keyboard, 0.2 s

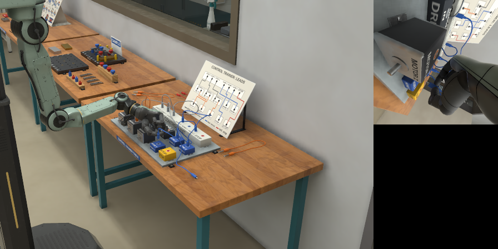R -120 986 1899, 35 34 -87, 91 8 40, 0, tips 23 42 129, 24 67 131, 8 54 76, -14 52 68. Base. Camera 1078, 0 44 90, 100 -1 0

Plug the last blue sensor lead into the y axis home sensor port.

> d1 f2
